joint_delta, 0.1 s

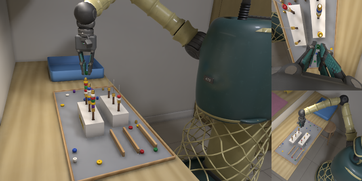R joints 134 38 46 102 -58 -73 -17, 738 -208 211, 0 0 -100, 89 -46 0, 12. Torso joints 538. Camera 1023 678 499, -48 -79 -38, -87 50 6

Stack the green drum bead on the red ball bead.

R529468493527529514666488
